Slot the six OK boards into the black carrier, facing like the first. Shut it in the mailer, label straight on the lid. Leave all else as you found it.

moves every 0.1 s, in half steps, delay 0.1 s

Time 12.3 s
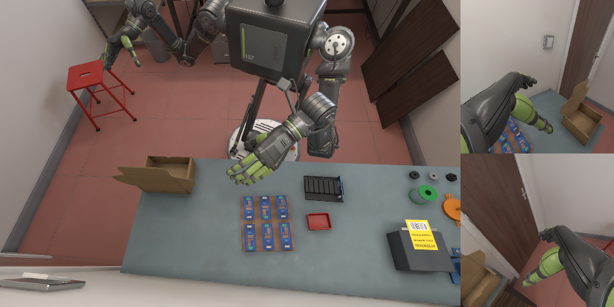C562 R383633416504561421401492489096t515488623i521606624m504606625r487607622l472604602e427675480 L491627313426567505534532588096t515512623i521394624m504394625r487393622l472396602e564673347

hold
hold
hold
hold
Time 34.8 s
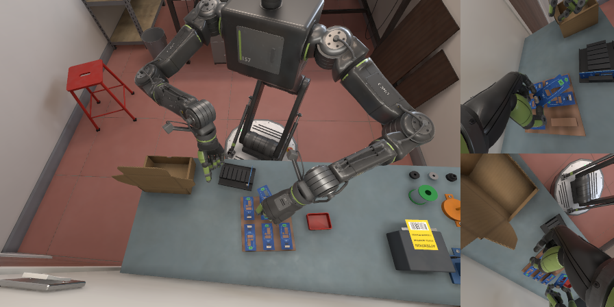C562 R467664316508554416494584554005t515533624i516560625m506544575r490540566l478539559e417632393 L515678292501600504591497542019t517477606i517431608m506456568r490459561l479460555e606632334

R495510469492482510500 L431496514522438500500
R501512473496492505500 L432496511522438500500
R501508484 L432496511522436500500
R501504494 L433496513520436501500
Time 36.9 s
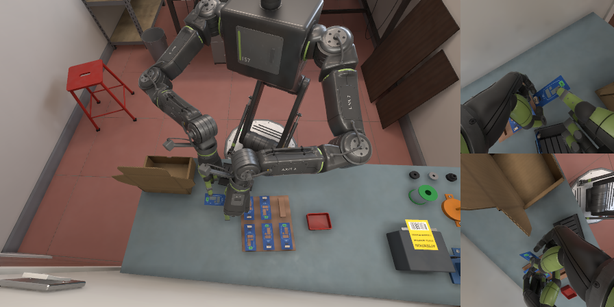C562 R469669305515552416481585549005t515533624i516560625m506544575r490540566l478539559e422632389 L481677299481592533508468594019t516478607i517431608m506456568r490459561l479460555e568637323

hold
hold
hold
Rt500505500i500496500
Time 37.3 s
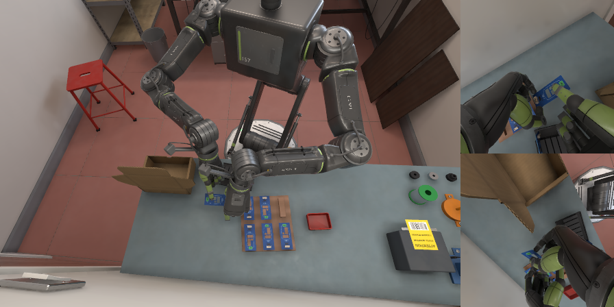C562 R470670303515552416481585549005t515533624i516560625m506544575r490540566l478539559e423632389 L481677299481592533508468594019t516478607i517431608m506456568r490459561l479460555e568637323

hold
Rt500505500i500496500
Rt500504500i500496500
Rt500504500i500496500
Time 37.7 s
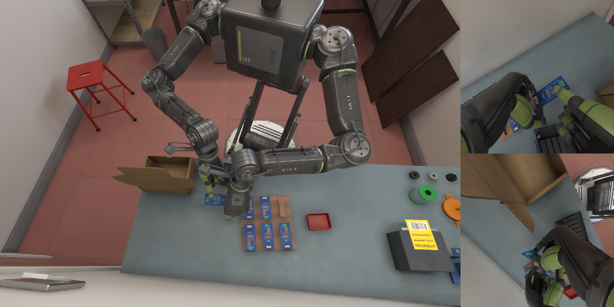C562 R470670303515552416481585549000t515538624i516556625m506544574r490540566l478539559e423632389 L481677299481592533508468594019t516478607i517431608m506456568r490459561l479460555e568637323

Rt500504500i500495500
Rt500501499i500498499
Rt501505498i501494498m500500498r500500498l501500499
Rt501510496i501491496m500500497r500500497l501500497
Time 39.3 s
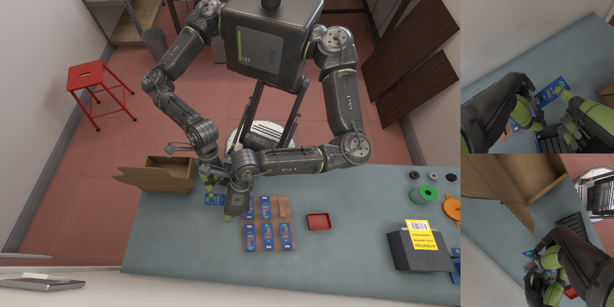C562 R470670303515552416481585549000t515541624i516553625m506545563r490541557l478541551e423632389 L481677299481592533508468594029t516484607i516423608m506457573r491459563l478460557e568637323

Rr500501499l500501499 Lr499500502
Lr499500502l500501501
L500496503
L503488500r500501501
L507478495l501500501
R503498505500502497500 L515474487497506500500
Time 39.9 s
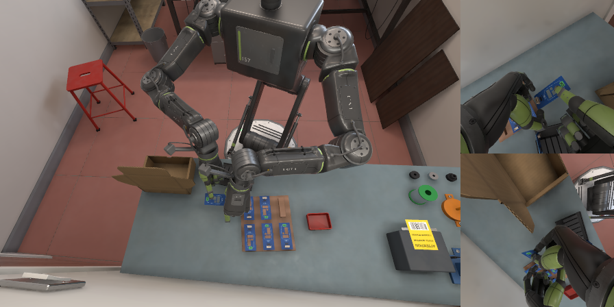C562 R469670303515552416481585549000t515541624i516553625m506545563r490542556l478542551e423632389 L481677299481592533508468594029t516484607i516423608m506457574r490459566l478461559e568637323

R507498510504508492500 L527476479493518500500
R515500519510524483500 L543488470487534499500
R524500524514538475500 L554504465483548500500
R531500530518544470500 L560514463481556501500
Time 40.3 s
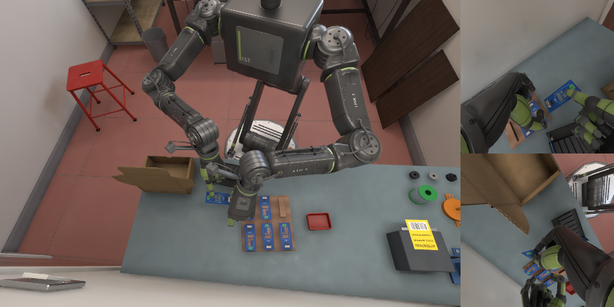C562 R471670305512554417492584554000t515541624i516553625m506545563r490542556l478542551e424633388 L487673294485594530522473594029t516484607i516423608m506457574r490460566l479461560e574634323

R530500533521548468500 L561516462478558500500e564498514
R530500533522550465500 L561516462478560500500e559494515
R529502531522550465500 L561516462478560500500
R529502531520550466500 L562518464478560500500
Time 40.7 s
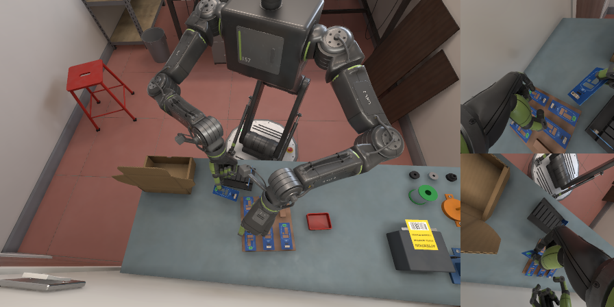C562 R477671312497566425532572562000t515541624i516553625m506545563r490542556l478542551e428637387 L501677284496598520560486579029t516484607i516423608m506457574r490460566l479461560e588634326

R529500531520550466500 L562518464478558500500
R527500532522550465500 L564516463478560500500
R527500532520550466500 L562518464478560500500
R527502532520550466500 L560518463478558500500
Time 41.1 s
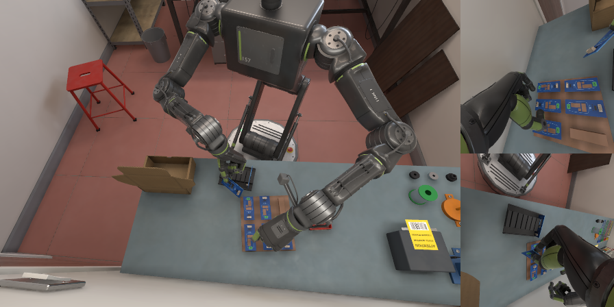C562 R484672318490579439570549552000t515541624i516553625m506545563r490542556l478542551e430643388 L516681275501600505589497545029t516484607i516423608m506457574r490460566l479461560e596635329

R526502531520550466500e497530517 L556520465480554499500
R526500531520550466500 L543530477484540499500
R526500531520550466500 L525538487490526500500
R525502532520550466500 L511530495494514499500
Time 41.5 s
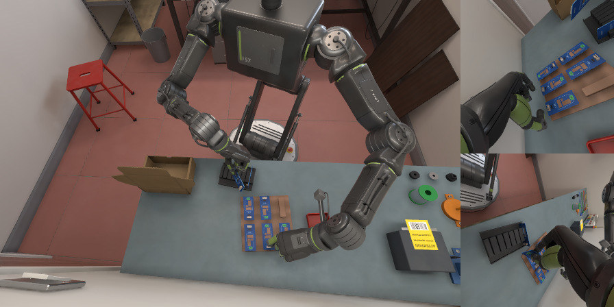C562 R490673326492590456595521525000t515541624i516553625m506545563r490542556l478542551e429650392 L527687266500600492600501509029t516484607i516423608m506457574r490460566l479461560e596637330

R525502532520550466500 L503516500
R525504532520548466500t502508497r500501500
R521508530520544469500
R515520521514534478500 L500498503
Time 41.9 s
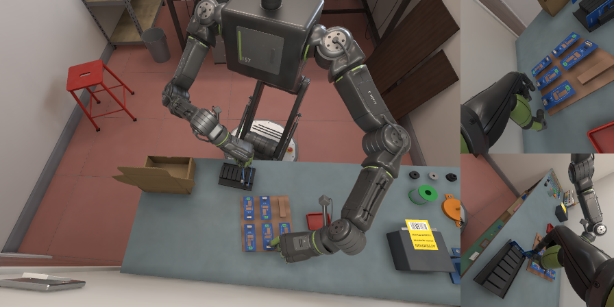C562 R496674333503596473599494489000t515541624i516553625m506545563r490542556l478542551e429660399 L529692265499599490600501503029t516484607i516423608m506457574r490460566l479461560e595639330

R509528513506520488500
R503526508503508493500
R501520504
R500510503
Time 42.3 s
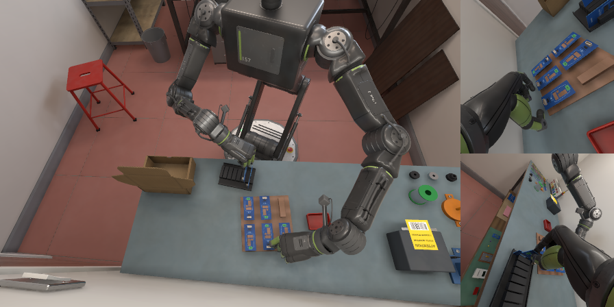C562 R499679336510597478594484471000t515541624i517552625m506545563r490543556l478542551e430667405 L529692265499599490600501503029t516484607i516423608m506457574r490460566l479461560e595640330

R500502503
hold
hold
hold
R498502501500500503500 L500512503
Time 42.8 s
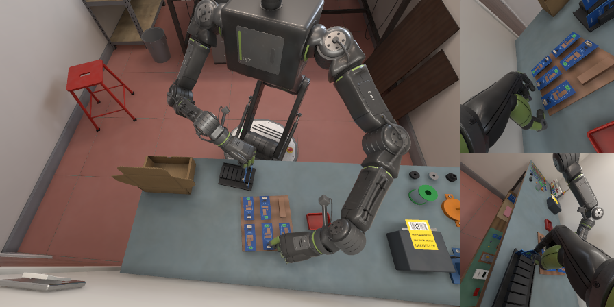C562 R499681336510597478594484471000t515541624i517552625m506545563r490543556l478542551e430668406 L529692265499599490600501503029t516484607i516423608m506457574r490460566l479461560e595640330

R499508498499502506500 L500528503498502501500
R499512498500502507500 L500534503
R500516500 L498528504
R500520503 L500520503
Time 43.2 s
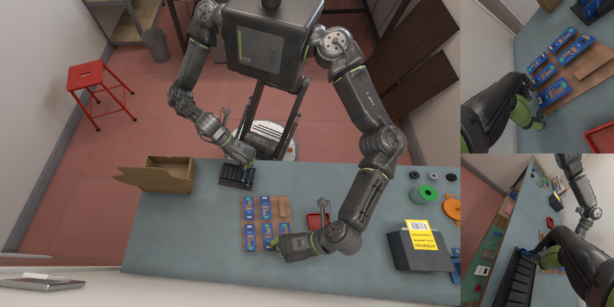C562 R499683335506597479595487470000t515541624i517552625m506545563r490543556l478542551e431668405 L529698265499599489600502502029t516484607i516423608m506457574r490460566l479461560e594642331

R498522504 L500510503
R498516504 L500502503
R500512503 L500500503
R498512501
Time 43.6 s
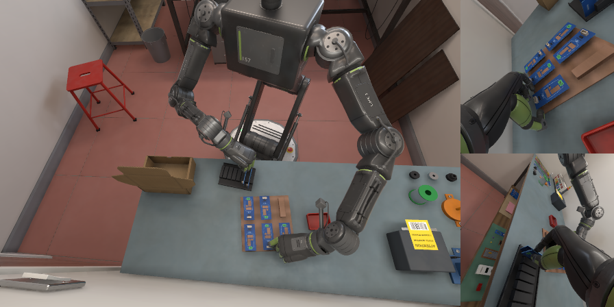C562 R499687335506597479595487470000t515541624i517552625m506545563r490543556l478542551e431669407 L529701266499599489600502502029t516484607i516423608m506457574r490460566l479461560e594643331

R498512501
R498512501498500501500
R498510501497500502500
R500508503492500503500
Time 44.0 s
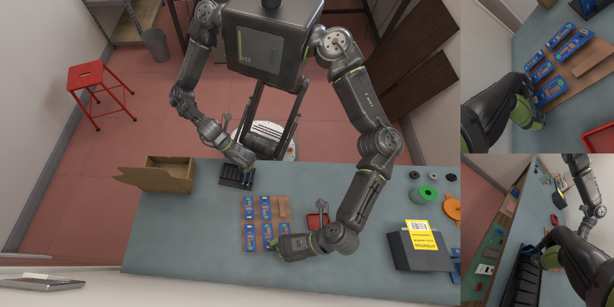C562 R499691335506597478595488470000t515541624i516552625m506545563r490543556l478542551e431670408 L529701265499599489600502502029t516484607i516423608m506457574r490460566l479461560e594643331

R501508504490500502500
R499510506487500502500
R499508506487500502500
R499506506491500501500
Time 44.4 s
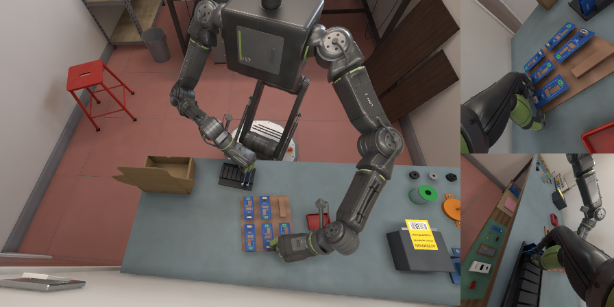C562 R499692335504595470595487471000t515541624i517552625m506545563r490543556l478542551e431672411 L529701266499599489600502502029t516484607i516423608m506457574r490460566l479461560e594643331

R501506504
hold
R500506503
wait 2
Rt501504499i501496498 Lt501489499i501510500
R498506504t500499500i500499500 L498498501
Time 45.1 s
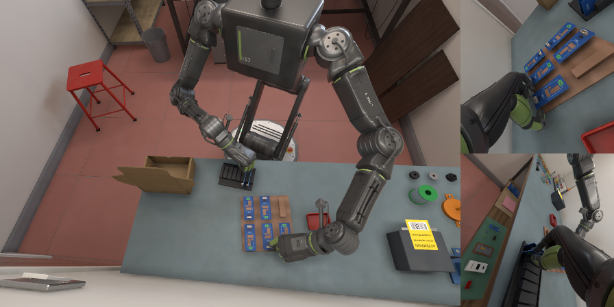C562 R499693335504594467595486472000t515541624i517552625m506545563r490543556l478542551e430673412 L529701266499599489600502502029t516484607i516423608m506457574r490460566l479461560e593644331

R495506503t500498500i500502500 Lt501496499i501505500
R493506505t500496500i499504500 Lt500504499
Rt500493500i499507499m500500502r500499502l500499501 Lt500500499i501504498m500500499r500500499l500500499
R497502502t500492501i499508500m500497504r500498504l501498505 Lm500500497r500500497l500500497
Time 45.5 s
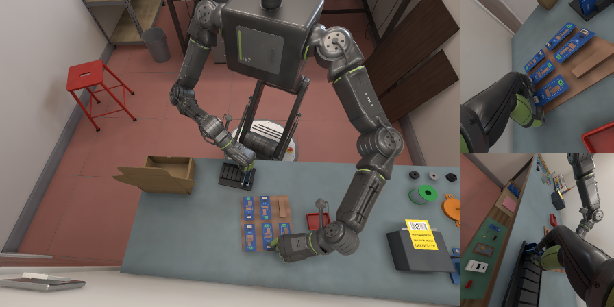C562 R498693335504594467595486472000t515539624i516554625m506545563r490543556l478542551e430673413 L529701265499599489600502502020t517478606i517430608m506457574r490460566l479461560e593644331

R498490501t501492501i499508500m500499505r500499503l500499504
R497476500501498504500t500494501m500499507r500499506l501498504 Lt500497499i500504499m500500497r500500497l500500498
R492464496497488509500t500496501i499505500m500500506l501499504 L500498503m500500497r500499498l500499498
R487458492493478517500t500501500i500500501m500500505r500499505l501500504 L500496503t500498500r500499498
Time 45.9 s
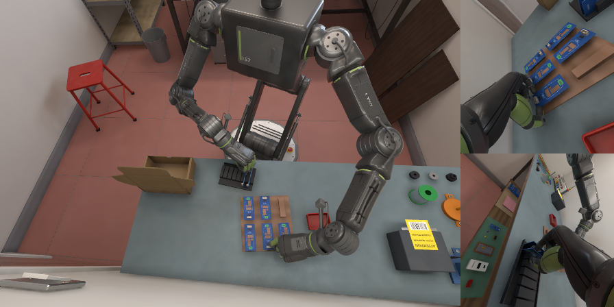C562 R497691335503594467595487472006t515532624i515562625m506544569r490541561l478540555e429672412 L529701265499599489600502502019t517478606i517431607m506457571r490460563l478461557e593643331

R478464489487464526500i500498500r500500502 L500486503i501505499
R471470486482454534500i500497500m500500502r500500502 L500474503
R468474486482452537500i500498500l500500501 L500450503
R470472485482450537500 L498426504501498502500e513468494
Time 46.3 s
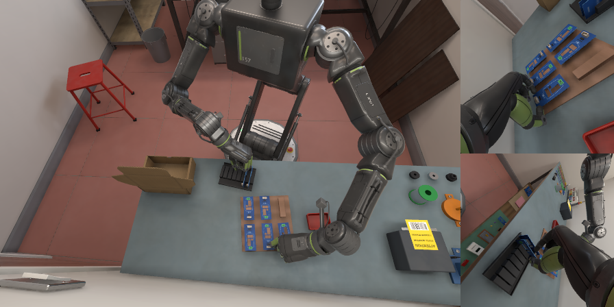C562 R493683332495591458600505498005t515532624i515562625m506543574r490540565l479539559e426662404 L529698265499599489600501502019t517477607i517431608m506457568r490459561l478459555e594643331

R468474486484450536500 L493414507503494500500e513462494
R468474486483450539500 L483416514504486499500
R468476486483450539500 L462444526512468499500
R465474485482450537500 L443472537519450499500
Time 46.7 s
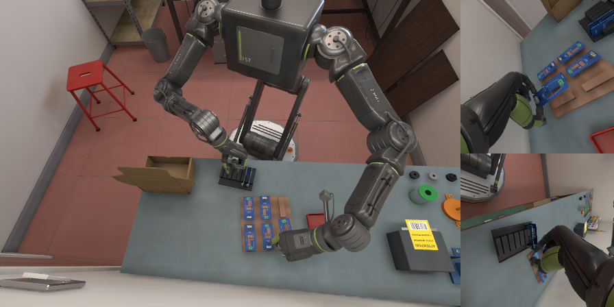C562 R486678328488581443588535532005t515533624i515561626m507543574r490540566l479539560e423651397 L527682267499600491600502508019t517477607i517431608m506457568r490459561l478459555e597635330

R465474485482450537500 L433490544520442501500
R464476484482450537500 L428494548520438501500
R464476484482450537500 L430494546522438500500
R464474484482450537500 L430494546523438501500
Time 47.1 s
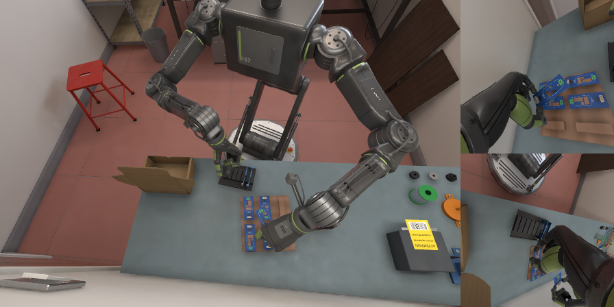C562 R478673323491570429557562554005t515533624i515561626m507543574r490540566l479539560e421642394 L514678276501600505588497547019t517477607i517431608m506457568r490459561l478459555e596634329

R465474485482450537500 L431496548523438501500
R464476484483450539500 L429496549523436501500e446500482
R463476482482452537500 L430496546522436500500
R469480480482454534500 L433496547522438500500
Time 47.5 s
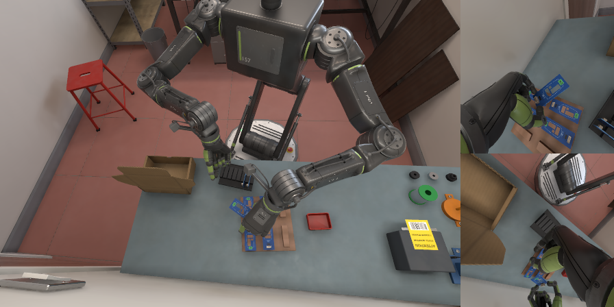C562 R471667319502558419514580558005t515533624i515561626m507543574r490540566l479539560e418634394 L498678287495598520558486581019t517477607i517431608m506457568r490459561l478459555e586635325

R478494472488466525500 L436496547522440500500
R490506465493480515500 L442496543519446499500
R501512470496490508500 L459498529514462500500
R503508481 L479498515508480501500
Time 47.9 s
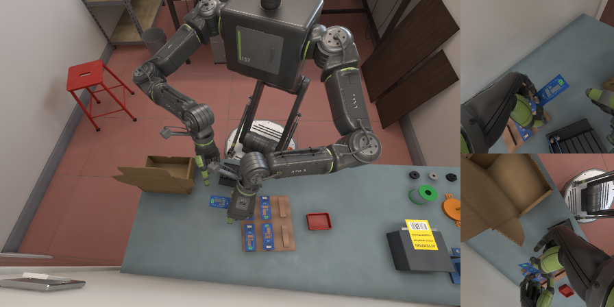C562 R466666312514552416484585550005t515533624i515561626m507543574r490540566l479539560e417630393 L484677297484594530517473595019t517477607i517431608m506457568r490459561l478459555e571636323

R504504492 L493498507503490500500
R502500499 L499498506
hold
hold
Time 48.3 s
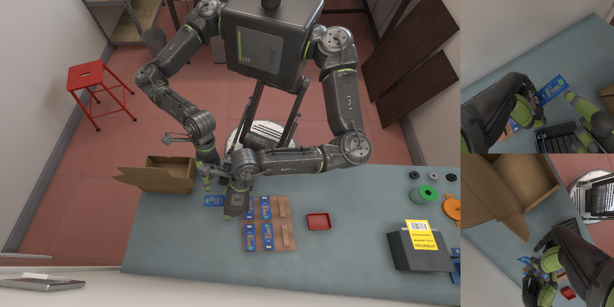C562 R467667309514552416482585549005t515533624i515561626m507543574r490540566l479539560e418630392 L481677299481593532507469595019t517477607i517431608m506457568r490459561l478459555e568637323

hold
R504498492502496499500
R507500483503492498500
R508502480500492497500
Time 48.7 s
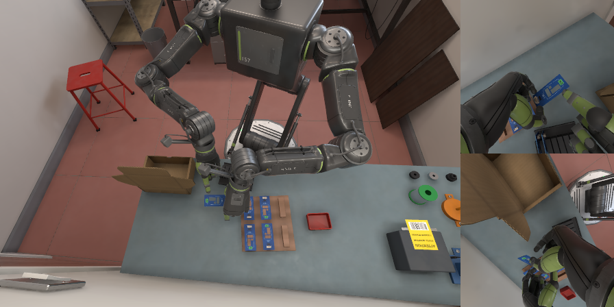C562 R467668308516552416481585550005t515533624i515561626m507543574r490540566l479539560e419630392 L481677299481593532508469595019t517477607i517431608m506457568r490459561l478459555e568637323

R507506478499494498500
R505508482 Lt498498498
R504508488
R504504495500500500500
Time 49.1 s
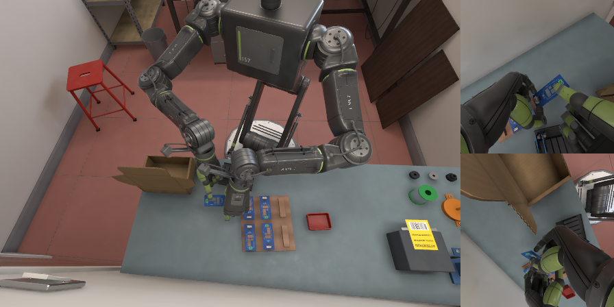C562 R469669303520552417480585549005t515533624i515561626m507543574r490540566l479539560e422631389 L481677299481593532508469595018t517477606i517431608m506457568r490459561l478459555e568637323

hold
hold
hold
Rt500504500i501494500
hold
